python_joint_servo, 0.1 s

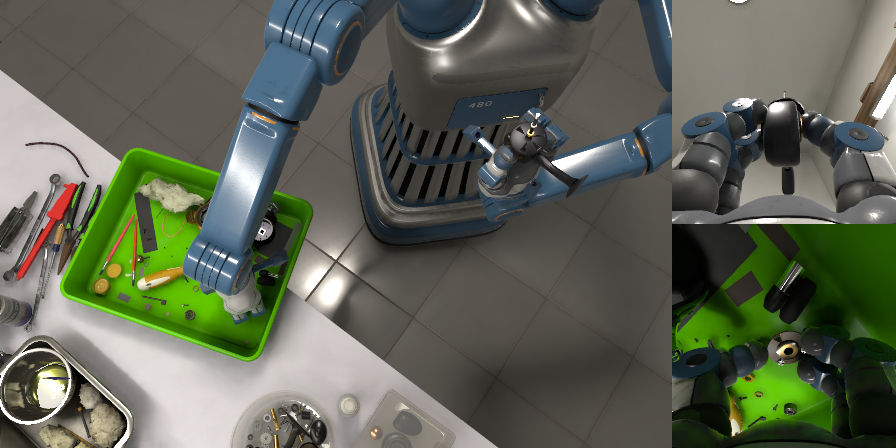R joints 28 53 -16 59 -8 58 -46, 490 -540 17, -6 -4 -100, 97 23 -6, 24, tips 0 -24 108, 15 22 108, -15 22 109. L joints 11 94 51 92 83 97 155, 429 -135 312, 5 -20 98, 49 -85 -20, 22, tips 0 23 115, 15 -22 117, -15 -22 117. Torso joints 85. Camera 687 -402 901, -31 4 -95, 14 99 0
right.servo_j([0.496, 0.922, -0.281, 1.034, -0.141, 1.018, -0.806])
right.gripper.move(0.024)
right.move_thumb(0.000, -0.024, 0.108)
right.move_index(0.015, 0.022, 0.108)
right.move_middle(-0.015, 0.022, 0.109)
left.servo_j([0.193, 1.638, 0.887, 1.606, 1.457, 1.698, 2.712])
left.gripper.move(0.022)
left.move_thumb(0.000, 0.023, 0.115)
left.move_index(0.015, -0.022, 0.117)
left.move_middle(-0.015, -0.022, 0.117)
torso.move(0.085)

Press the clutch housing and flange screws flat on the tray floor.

right.servo_j([0.503, 0.920, -0.273, 1.036, -0.134, 1.013, -0.814])
right.gripper.move(0.029)
right.move_thumb(0.000, -0.026, 0.108)
right.move_index(0.015, 0.027, 0.110)
right.move_middle(-0.015, 0.024, 0.109)
left.gripper.move(0.007)
left.move_thumb(0.000, 0.008, 0.107)
left.move_index(0.008, -0.008, 0.109)
left.move_middle(-0.006, -0.010, 0.111)
